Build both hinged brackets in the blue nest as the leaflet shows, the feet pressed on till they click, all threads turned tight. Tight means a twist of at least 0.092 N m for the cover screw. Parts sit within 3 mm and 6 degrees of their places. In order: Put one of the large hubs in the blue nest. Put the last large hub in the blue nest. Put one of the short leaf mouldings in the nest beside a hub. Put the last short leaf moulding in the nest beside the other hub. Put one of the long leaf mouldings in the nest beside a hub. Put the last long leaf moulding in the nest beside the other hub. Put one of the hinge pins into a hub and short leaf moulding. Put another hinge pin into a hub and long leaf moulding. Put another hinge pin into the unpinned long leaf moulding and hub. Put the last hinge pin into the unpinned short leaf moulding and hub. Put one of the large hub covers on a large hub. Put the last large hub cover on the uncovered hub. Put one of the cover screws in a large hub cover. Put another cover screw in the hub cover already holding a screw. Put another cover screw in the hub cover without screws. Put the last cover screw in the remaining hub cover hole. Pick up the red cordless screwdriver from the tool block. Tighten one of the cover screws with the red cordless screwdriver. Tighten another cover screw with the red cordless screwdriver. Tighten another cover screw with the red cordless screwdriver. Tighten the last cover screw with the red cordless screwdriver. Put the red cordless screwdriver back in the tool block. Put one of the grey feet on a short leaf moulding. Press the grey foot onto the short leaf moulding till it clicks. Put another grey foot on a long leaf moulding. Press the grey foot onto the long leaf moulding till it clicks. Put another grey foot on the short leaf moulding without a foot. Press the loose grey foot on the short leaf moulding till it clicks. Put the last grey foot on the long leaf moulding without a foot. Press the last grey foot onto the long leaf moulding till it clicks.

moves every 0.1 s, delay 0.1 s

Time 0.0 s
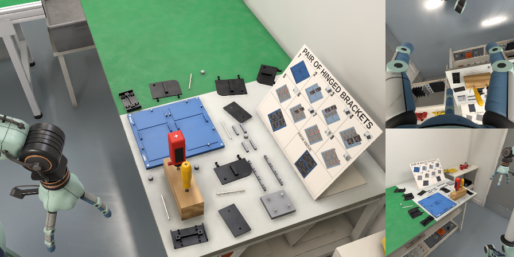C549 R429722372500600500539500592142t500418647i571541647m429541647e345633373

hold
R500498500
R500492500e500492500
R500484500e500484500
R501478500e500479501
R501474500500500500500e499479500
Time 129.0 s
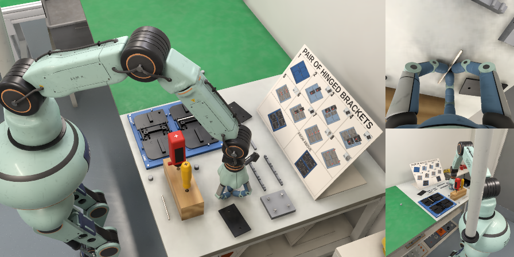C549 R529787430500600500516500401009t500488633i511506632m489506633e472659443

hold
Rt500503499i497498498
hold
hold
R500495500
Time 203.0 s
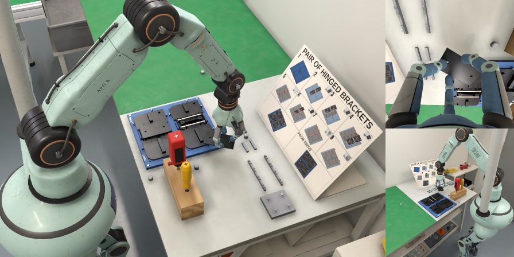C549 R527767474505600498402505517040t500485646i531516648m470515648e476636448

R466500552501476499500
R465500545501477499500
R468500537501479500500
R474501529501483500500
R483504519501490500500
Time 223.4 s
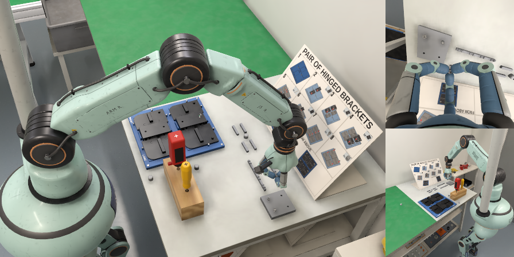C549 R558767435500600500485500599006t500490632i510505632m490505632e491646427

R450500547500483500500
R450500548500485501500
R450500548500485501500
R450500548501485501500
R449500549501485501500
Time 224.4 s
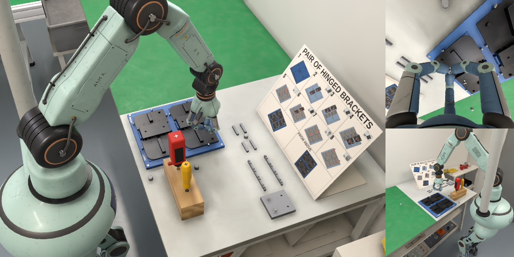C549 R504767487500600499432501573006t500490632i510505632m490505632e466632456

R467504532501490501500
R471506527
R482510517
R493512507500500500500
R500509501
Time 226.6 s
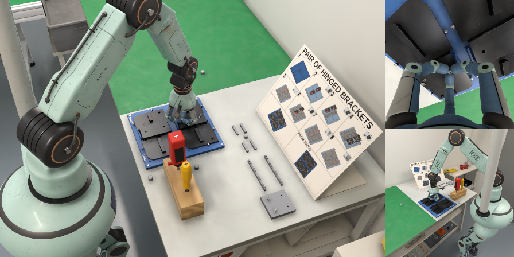C549 R490778501497600498424499565006t500490632i510505632m490505632e465640467

Ri499499500m501500500
R500501500t500499500i501501500m499501500
Rt500496500i503502500m497502500
hold
Rm498501500
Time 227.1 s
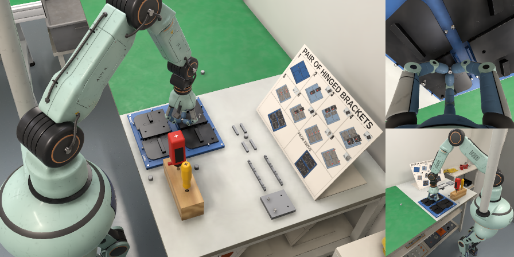C549 R490779501497600498424499565012t500487632i512507632m488507632e465640467

hold
Rt500499500
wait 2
R500493500
R500484499
R502476497
R505472493
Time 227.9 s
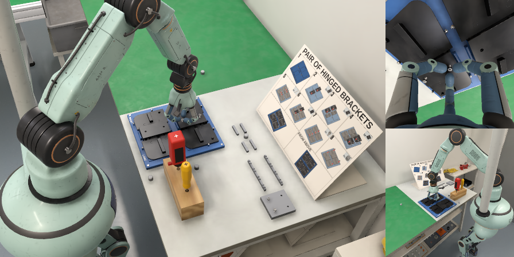C549 R490774501498600498424499565014t500485632i513507633m487507632e463636465

R513477483500504500500
R520487475500511500500
R520494477499523500500
R515498481499534500500
R519500476499539499500
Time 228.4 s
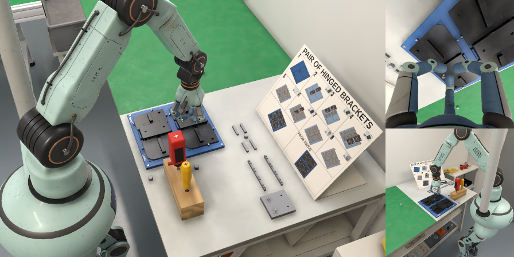C549 R498765491497600499442499581014t500485632i513507633m487507632e465631456

R525500468499539499500
R529500463499539499500
R530500462499540499500
R531500462499540499500
R531500461499540499500
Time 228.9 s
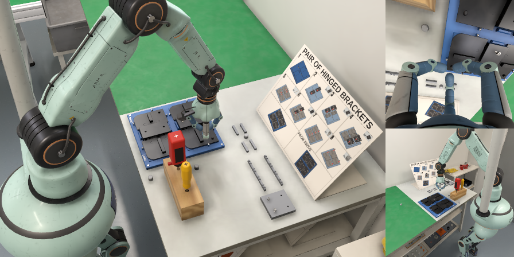C549 R511765475498600499505501600014t500485632i513507633m487507632e471631448

R531500461499540499500
R531500462499539499500
R531501461499539499500
R531500462499539499500
R531500461499540499500
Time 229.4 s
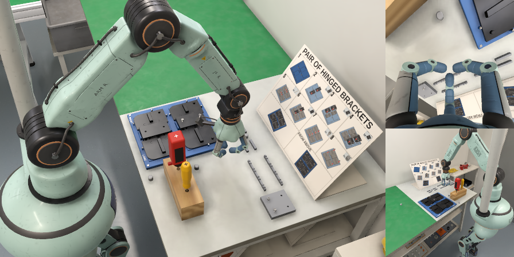C549 R528766454498600500572501570014t500485632i513507633m487507632e478633436

R531500461499540499500
R530500462499540499500
R529500465500539499500
R525500470500539500500
R520501475499539500500
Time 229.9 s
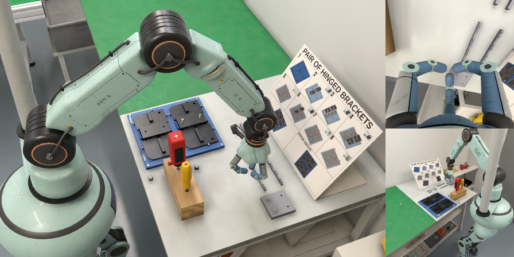C549 R544765433499600500600501502014t500485632i513507633m487507632e486638425

R517501479499540499500
R515502480500538499500
R519503476500527499500
R522507473500515500500
R520515476
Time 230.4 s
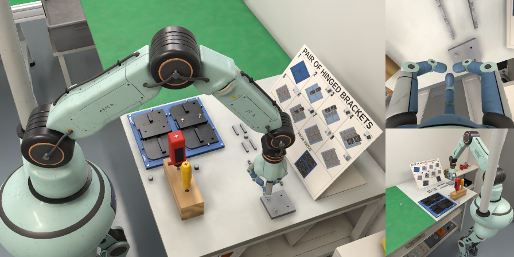C549 R555767419499600501578501438014t500485632i513507633m487507632e492646417

R515522482
R507522490499500499500
R502516497
R500509500
hold
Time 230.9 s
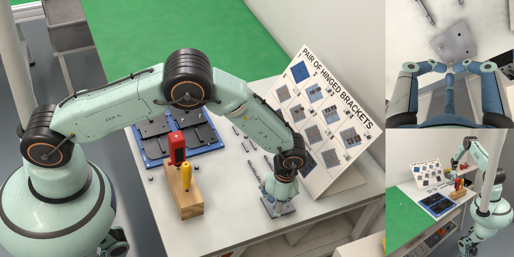C549 R560776412499600500576501435014t500485632i513507633m487507632e497654414

hold
hold
hold
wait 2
R500505500t500497500i502501500m498501500
R500511499500499499500
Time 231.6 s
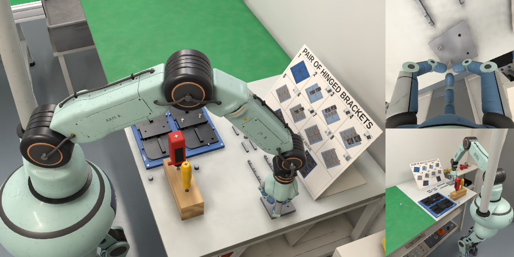C549 R560777412500600500576500435015t500484632i513508633m487507632e497654414

R501514499m498501500
R501512499
R500510499
R500508500
R500505500
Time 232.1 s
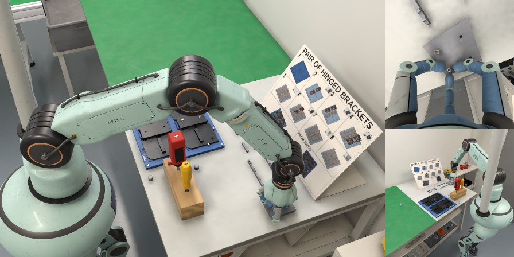C549 R561783412500600500577500436019t500482632i515508633m485508632e499658414

R500502500
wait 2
Rt500505500i496498500m504498500
hold
Rt500505500i496498500m504498500
Rt500504500i496498500m504498500
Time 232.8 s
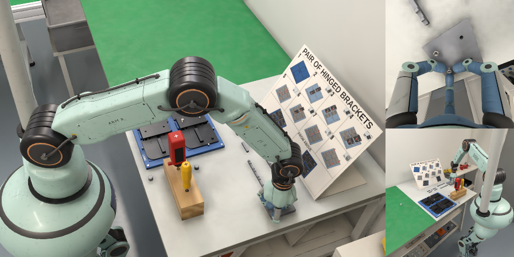C549 R561784412501600500577500436013t500486632i512507633m487507632e499659414

Rt500504500i496498500m504498500
Rt500504500i496497500m504498500
Rt500500499i499499499m501499499
Rt500500498i498499497m502499497
hold
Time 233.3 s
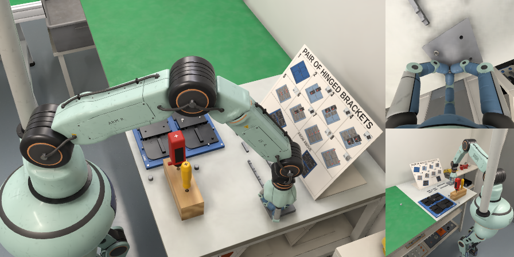C549 R561784412501600500577500436006t500489633i509505633m490506633e499658414

Ri498499498m502499498
hold
hold
R500495500
R500490500
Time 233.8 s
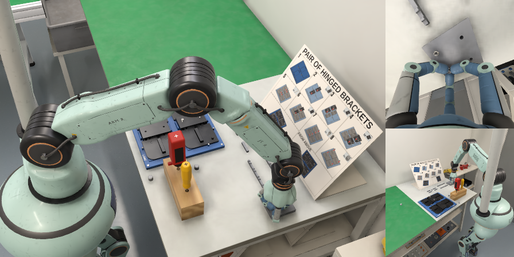C549 R561784412501600500577500436006t500488632i509505632m491505632e499659414

R500487500
R499485500
R498476502
R494469506
R483473517501497500500
